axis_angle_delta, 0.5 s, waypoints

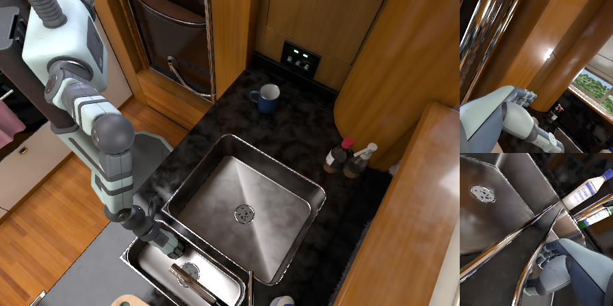R 275 -622 852, 0 0 -100, 71 -70 0, 42, tips 13 11 105, 18 66 106, 3 65 105, -10 66 102. L 434 71 1282, 17 -98 -9, -98 -18 5, 81, tips 13 10 103, 18 -89 104, 3 -89 105, -11 -90 102. Camera 423 -833 1856, 9 45 -89, 98 -18 1

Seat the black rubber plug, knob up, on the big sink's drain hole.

right position: 0.2 0.1 -1.0; rotation: -0.19 -0.91 0.35 0.1; gripper: 2.5; thumb: 0.0 0.8 0.0; index: 0.0 -1.0 0.0; middle: 0.0 -1.0 0.0; ring: 0.0 -1.0 0.0
left position: 0.0 0.0 0.0; rotation: -0.39 -0.92 -0.04 0.1
